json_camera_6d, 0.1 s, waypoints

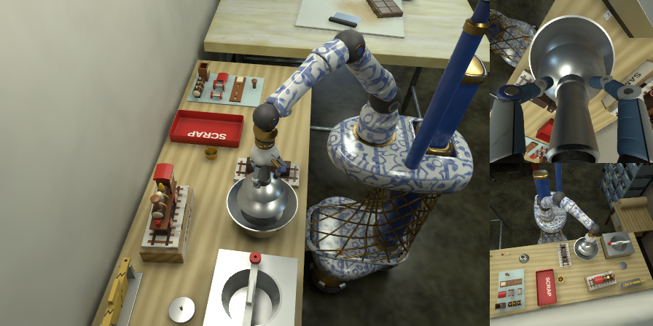R 60 42 1256, 1 68 74, -100 4 -3, 63, tips 0 -40 146, 34 20 146, -34 20 146. Base. Camera 1212, -1 -67 -74
{"arm": {"position": [0.060, 0.042, 1.256], "rotation": [0.050, 0.736, -0.675, -0.999, 0.042, -0.029], "gripper": 0.063, "thumb": [0.000, -0.040, 0.146], "index": [0.034, 0.020, 0.146], "middle": [-0.034, 0.020, 0.146]}, "base": [0.000, 0.000, 0.000]}

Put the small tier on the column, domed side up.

{"arm": {"position": [0.060, 0.002, 1.211], "rotation": [0.050, 0.735, -0.676, -0.999, 0.041, -0.029], "gripper": 0.066, "thumb": [0.000, -0.042, 0.146], "index": [0.036, 0.021, 0.146], "middle": [-0.036, 0.020, 0.146]}, "base": [0.000, 0.000, 0.000]}
